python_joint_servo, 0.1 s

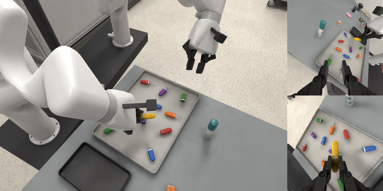R joints -34 -29 37 146 58 56 -58, 448 -202 964, 25 48 -84, 48 -82 -32, 17. L joints 13 8 0 118 68 57 -81, 551 58 988, 8 -82 -57, -82 -38 43, 34. Camera 613 -440 1465, -29 51 -81, 89 45 -3
right.servo_j([-0.589, -0.506, 0.646, 2.541, 1.017, 0.977, -1.006])
right.gripper.move(0.017)
left.servo_j([0.231, 0.134, -0.002, 2.059, 1.188, 0.992, -1.421])
left.gripper.move(0.034)

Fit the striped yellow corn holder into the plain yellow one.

right.servo_j([-0.560, -0.606, 0.654, 2.662, 1.055, 0.867, -1.171])
right.gripper.move(0.000)
left.servo_j([0.265, 0.148, 0.015, 2.047, 1.077, 0.926, -1.468])
